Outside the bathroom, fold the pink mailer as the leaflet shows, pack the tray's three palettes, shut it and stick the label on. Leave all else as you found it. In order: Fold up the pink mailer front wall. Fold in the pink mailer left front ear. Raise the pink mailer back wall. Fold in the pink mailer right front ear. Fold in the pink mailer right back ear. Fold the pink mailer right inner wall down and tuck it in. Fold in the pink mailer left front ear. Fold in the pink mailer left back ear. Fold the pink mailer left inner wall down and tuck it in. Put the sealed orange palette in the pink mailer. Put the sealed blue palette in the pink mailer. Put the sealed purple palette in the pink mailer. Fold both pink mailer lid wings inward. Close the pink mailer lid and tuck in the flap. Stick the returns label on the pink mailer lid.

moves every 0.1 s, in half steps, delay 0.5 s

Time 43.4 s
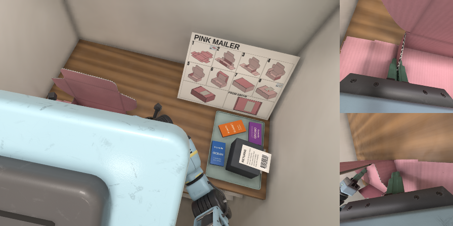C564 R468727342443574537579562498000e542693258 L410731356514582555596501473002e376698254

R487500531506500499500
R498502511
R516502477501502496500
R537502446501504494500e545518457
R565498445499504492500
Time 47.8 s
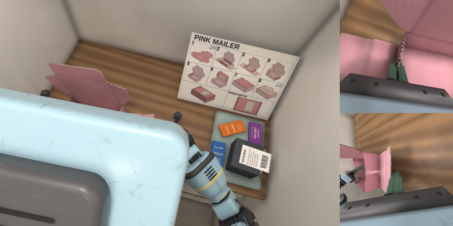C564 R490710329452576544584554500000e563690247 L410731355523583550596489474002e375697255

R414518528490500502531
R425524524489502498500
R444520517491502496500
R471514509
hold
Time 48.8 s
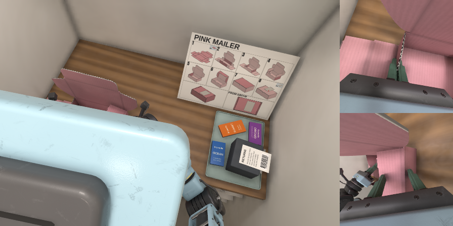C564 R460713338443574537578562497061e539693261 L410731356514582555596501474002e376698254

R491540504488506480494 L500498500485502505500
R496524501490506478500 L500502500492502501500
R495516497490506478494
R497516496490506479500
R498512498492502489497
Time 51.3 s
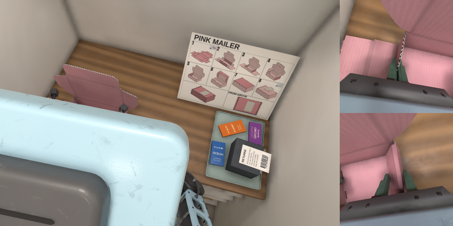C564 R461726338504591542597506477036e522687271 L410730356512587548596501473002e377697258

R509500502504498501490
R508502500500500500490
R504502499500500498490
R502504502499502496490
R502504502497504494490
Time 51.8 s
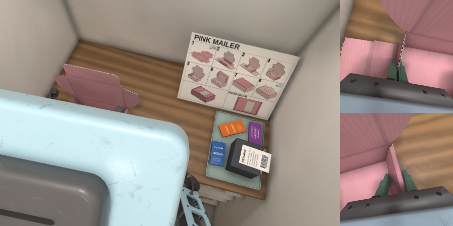C564 R464727342519582554596496472032e519686273 L410730356513587548596501473002e377696258

R502506502497504494492
R500504502497504494493
R501504504497504494495
R501504504497504494495
R503504504497508493495
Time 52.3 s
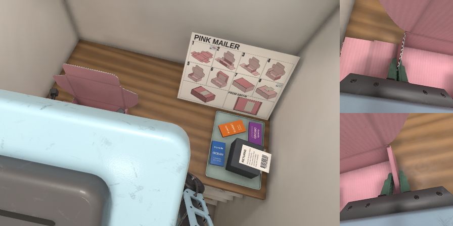C564 R465726342515581556597500474015e523687271 L410730356512587548597501474002e377696259

hold
R501504504497506496500
R501502504498506498500
R501502504498506498500
hold
hold
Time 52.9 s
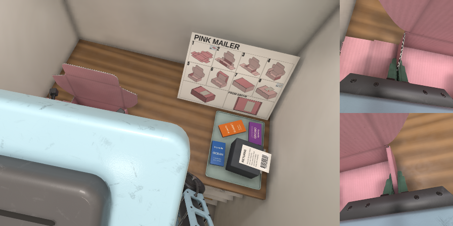C564 R465726341515581556597499476009e523687271 L410730356512587548597501474002e377696259

R501518504498506498508 L505504495498502500522
R501532504 L505500495
R500542502498504498508 L504474497
R502544502498500500500 L498444502
R502540502 L499426504
R502540502 L499428504
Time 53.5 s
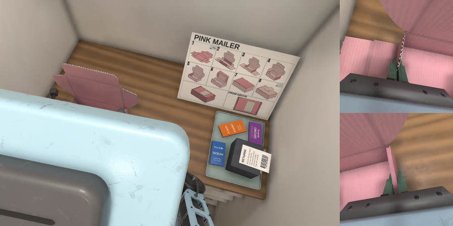C564 R465726341514581557597500476009e524687271 L410730356512587548597501474002e377696259

L499454504
L499482506
hold
R503536506508500499515
R505536505508500499503
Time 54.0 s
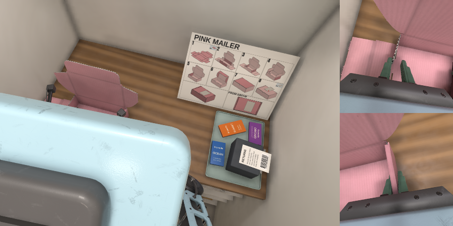C564 R465729342514583554597500475010e522687271 L410721355512587547596501474024e376695261

hold
R507534505507502495497
hold
R507534505509502494497
L499500504
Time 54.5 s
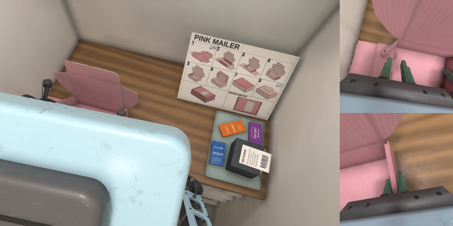C564 R464730341513584553597501475014e522688271 L410715355512587547596501474024e376694263

hold
hold
hold
L499500504
L497498507
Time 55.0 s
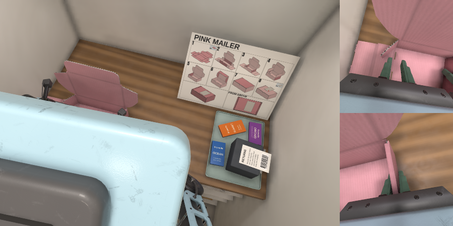C564 R464730341512584553597502475014e522688271 L410714355512587547596501474024e376694263

hold
hold
hold
R507518505506502491486
R513506506506502487500 L504500499500500498476
R542502517506496489500 L524490477497496486500
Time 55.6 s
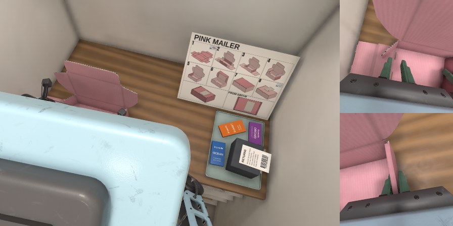C564 R464730341512584553597502476014e522688271 L410714355512587547596501474024e376694263

R575502531507488493500e570492503 L545482449493490475500
R593504531507486495500e586488500 L557480434489488472500
R595506531505484495500 L559480434489488472500
R593508531503484493500 L555480437489488472500
R593508529501484494500 L555484435488488470500
R593508529501484496500 L558498428485494474500
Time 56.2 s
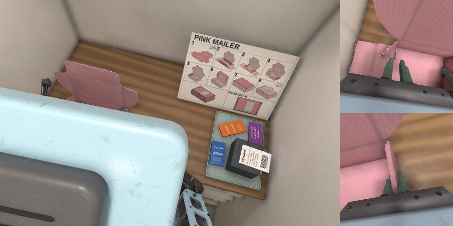C564 R467730343514584553597498477009e524688271 L412713354515587547597497475010e376695262

R593508529501482496500 L561514421482502481500
R593508529503482495500e568472491 L562522419481506483500
R587508528503484495500 L557526426481506485500
R558514518 L548548454488506488500
R523518506501496496500 L538574487493504493500
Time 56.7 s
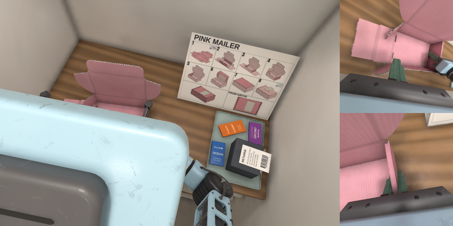C564 R490729351506582556600499491009e546684270 L427707336533585542594469487000e385701252

R506520501 L530590509
L523588516
L514556512
L505520505
hold
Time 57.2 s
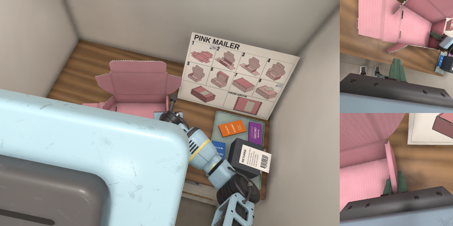C564 R511729358499582557600499504009e561678268 L442713318547584528588454490000e391705240

hold
hold
hold
hold
L502500500
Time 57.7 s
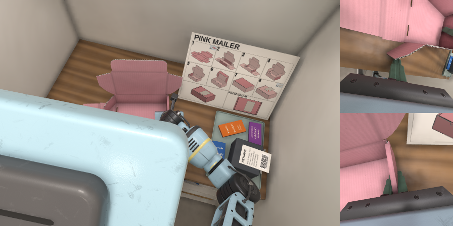C564 R511730358499583555600499504009e561677268 L447730320548584526587453490000e393705236

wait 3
L486506523496502501500
L472510546492504500500
L468506555489504498500
L475500553489504496500
L488496555493502493500
L499496559495502493500
L513496561496502491500
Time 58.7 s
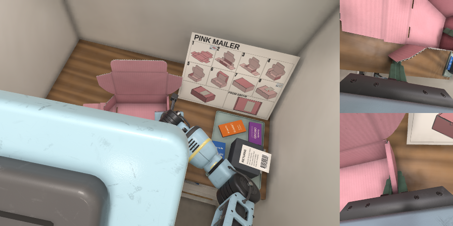C564 R511730358499583555600499504009e561677268 L444731324549584524587452490000e392705241

L527496558496502491500
L540496549496500491500
L552496539496500489500
L564498525496502489500
L569500509496502491500
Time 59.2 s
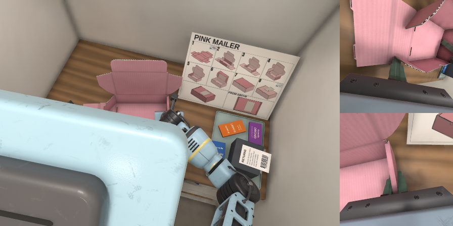C564 R511730358499583555600499504009e561677268 L441730337554583517584447491000e392701254

L570500491495500493500
L565502476491500498500
L553504459490500500500
L539506456492500500500
L521504472
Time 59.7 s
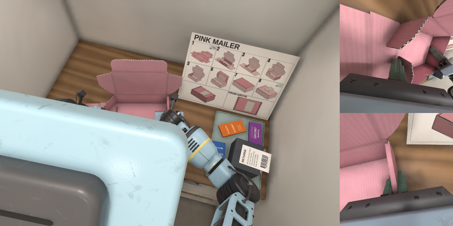C564 R511730358499584555600499504009e561677268 L456729347563577512578438492000e402695267

L502502498
L470498534502500502500
L437496557506500501500
L415492545508500500500
L404492518510500500500
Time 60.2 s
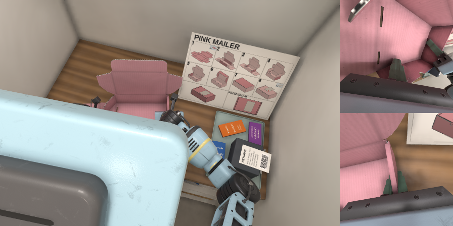C564 R511730358499583555600499504009e561677268 L468730339564577507577436497000e408696263

L398486509517498505500
L402482520524498510500
L429486556518498509500
L461496587509500504500
L499506594504502497500
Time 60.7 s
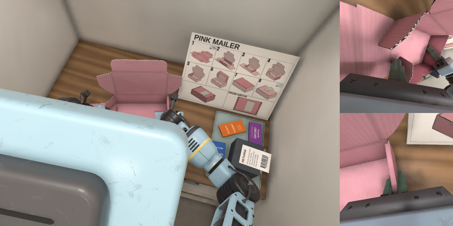C564 R511730358499584555600499504009e561677268 L451728347563577512577437493000e399695266

L525518581500502492500
L540516537500502492500
L542504486
L546500461
L550498464
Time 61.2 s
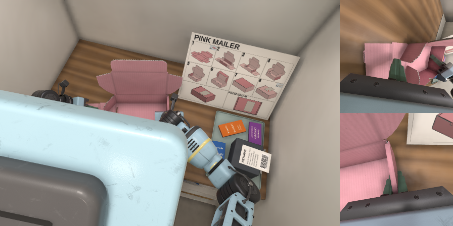C564 R511730358499584555600499504009e561677268 L436726363560577522580441485000e392690274

L555498479506500501500
L560500493514500499500
L558500505518500499500
L554502516516500501500
L546502526513500502500
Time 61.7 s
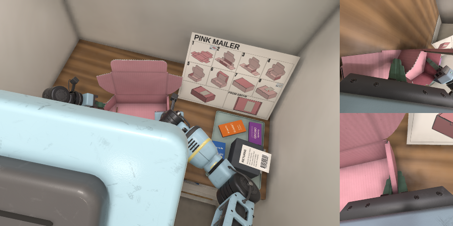C564 R511730358499583555600499504009e561677268 L446727362563574522577439484000e397689276

L535504534510500500500
L521504527
L508502511504500499500
L483498483502498502500e493520475
L455496458503498506500
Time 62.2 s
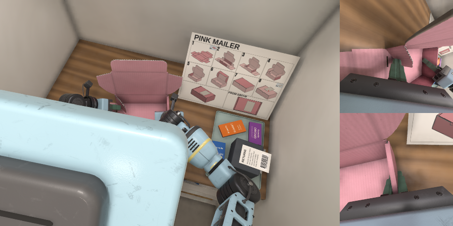C564 R511730358499583555600499504009e561677268 L460727363563571531578442477000e404692271

L427494459501496508500
L409490481498496509500
L396488489496496509500
L395492483494496511500
R504510499 L396496477494496511500
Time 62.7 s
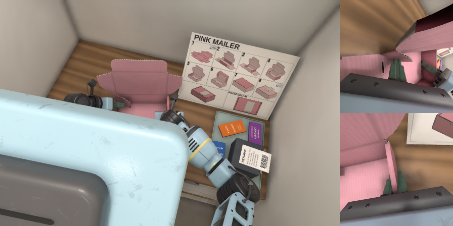C564 R511730358499584555600499504009e561677268 L461727364562570535578443475000e406690272

R504502501 L398494475494496511500
R504498501505498507500 L397494473494494511500
R506492501504498522500 L399494474494494511500
R504490499504500530500 L435502482496496509500
R504492499501500528500 L486514492
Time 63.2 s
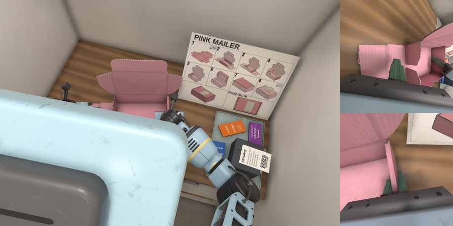C564 R511730358499583555600499504009e561678268 L433724357553577535585451479000e389697263

R502496500499500518500 L526516499500502500500
R500500502500500508500 L547504501499502496500
R498500500 L543482500499502496500
L528466499499502496500
L514452499499502496500e510496512
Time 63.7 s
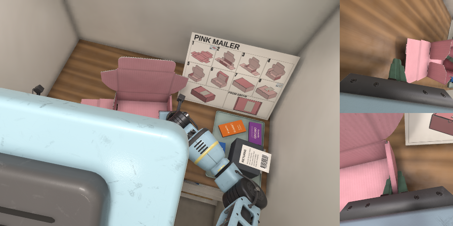C564 R512728358485580558599515504009e566677264 L414724351545582535589457484000e379697258

L508444500499502496500
R498506498499498492500 L514454501500504490500
R498512498500498478500 L527474501501506484500
R494516499500498469500 L539492501500508480500
R494516499500498469500 L551500501500508480525
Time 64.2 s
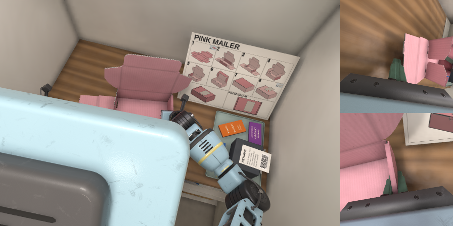C564 R513727358482580558598519504009e567677263 L422719352548581534588455483000e382697260

R498514498502498477500 L564498504497506484500
R500516500 L576494506494504489540
R502516500 L587498508491502494527
L595510509489502498524
R502516500 L587520508490500502500
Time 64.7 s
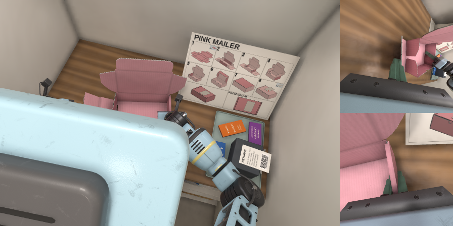C564 R512729358495582557600504504009e564678266 L429711352560574531580444479000e385696263

L570524505491498506500
L545518504495498505500
L523506502
L504504501
hold
